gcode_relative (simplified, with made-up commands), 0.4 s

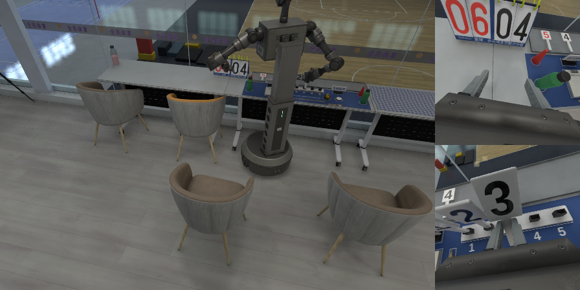R 144 -415 876, 63 -35 -70, -49 -87 0, 19. L 420 312 962, 53 -47 -71, -66 -75 0, 78. Base. Camera -2004 1169 2269, 71 -21 -67, -29 -96 0

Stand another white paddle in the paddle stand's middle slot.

T1 G91 G1 X10.4 Y-6.4 Z1.8 A-7.4 B-12.8 C0.4 S8.1
